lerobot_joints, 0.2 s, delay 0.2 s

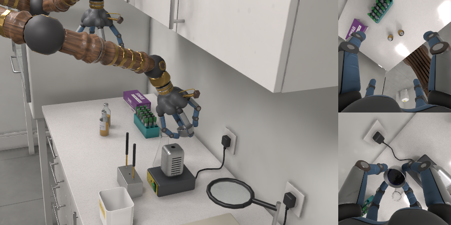R joints 48 85 -112 69 71 -46 -144, 914 -471 191, 46 -10 -88, -89 1 -46, 61, tips 0 -40 179, 41 0 179, 0 41 179, -40 0 178. L joints 15 67 -63 92 65 -116 156, 692 -22 380, 0 0 -100, 0 -100 0, 195, tips 0 110 179, 110 0 179, 0 -110 179, -110 0 179. Torso joints 591. Camera 278 -1676 904, 38 82 -43, 92 -40 6
{"right_j1.pos": 47.7, "right_j2.pos": 84.6, "right_j3.pos": -111.9, "right_j4.pos": 69.0, "right_j5.pos": 71.2, "right_j6.pos": -45.8, "right_j7.pos": -144.3, "right_grip.pos": 31, "right_thumb_x.pos": 0.0, "right_thumb_y.pos": -40.0, "right_thumb_z.pos": 178.7, "right_index_x.pos": 40.5, "right_index_y.pos": 0.1, "right_index_z.pos": 178.6, "right_middle_x.pos": -0.2, "right_middle_y.pos": 40.7, "right_middle_z.pos": 178.8, "right_ring_x.pos": -40.2, "right_ring_y.pos": -0.1, "right_ring_z.pos": 178.3, "left_j1.pos": 14.6, "left_j2.pos": 67.1, "left_j3.pos": -62.8, "left_j4.pos": 92.0, "left_j5.pos": 65.2, "left_j6.pos": -115.7, "left_j7.pos": 156.0, "left_grip.pos": 100, "left_thumb_x.pos": 0.0, "left_thumb_y.pos": 109.8, "left_thumb_z.pos": 178.8, "left_index_x.pos": 109.9, "left_index_y.pos": 0.0, "left_index_z.pos": 178.8, "left_middle_x.pos": 0.0, "left_middle_y.pos": -109.9, "left_middle_z.pos": 178.8, "left_ring_x.pos": -109.9, "left_ring_y.pos": 0.0, "left_ring_z.pos": 178.8, "t1.pos": 591.2}

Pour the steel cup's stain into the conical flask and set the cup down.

{"right_j1.pos": 47.7, "right_j2.pos": 84.6, "right_j3.pos": -111.9, "right_j4.pos": 68.9, "right_j5.pos": 71.2, "right_j6.pos": -45.8, "right_j7.pos": -144.3, "right_grip.pos": 24, "right_thumb_x.pos": 0.0, "right_thumb_y.pos": -37.9, "right_thumb_z.pos": 177.8, "right_index_x.pos": 35.5, "right_index_y.pos": 0.1, "right_index_z.pos": 176.6, "right_middle_x.pos": 1.8, "right_middle_y.pos": 34.7, "right_middle_z.pos": 176.8, "right_ring_x.pos": -36.1, "right_ring_y.pos": 0.0, "right_ring_z.pos": 176.9, "left_j1.pos": 14.6, "left_j2.pos": 67.1, "left_j3.pos": -62.8, "left_j4.pos": 92.0, "left_j5.pos": 65.2, "left_j6.pos": -115.7, "left_j7.pos": 156.0, "left_grip.pos": 100, "left_thumb_x.pos": 0.0, "left_thumb_y.pos": 109.8, "left_thumb_z.pos": 178.8, "left_index_x.pos": 109.9, "left_index_y.pos": 0.0, "left_index_z.pos": 178.8, "left_middle_x.pos": 0.0, "left_middle_y.pos": -109.9, "left_middle_z.pos": 178.8, "left_ring_x.pos": -109.9, "left_ring_y.pos": 0.0, "left_ring_z.pos": 178.8, "t1.pos": 591.3}
